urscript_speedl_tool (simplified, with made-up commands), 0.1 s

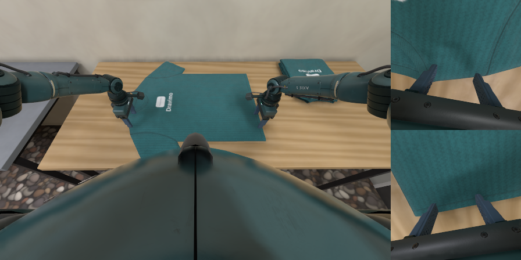R 308 583 437, 0 100 -1, 0 1 100, 74. L -311 580 439, 0 100 0, 0 0 -100, 71. Base. Head 0 57. Camera 1417, 0 84 54, 100 0 0

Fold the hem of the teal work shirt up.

right: speedl(in_tool([-0.006, -0.002, 0.032, 0.00, 0.00, 0.00]), a=5)
right: rq_move(84)
left: speedl(in_tool([-0.010, 0.007, 0.019, 0.00, 0.00, 0.00]), a=5)
left: rq_move(90)
set_base([0.000, 0.000, 0.00])
set_head([0.00, 0.00])
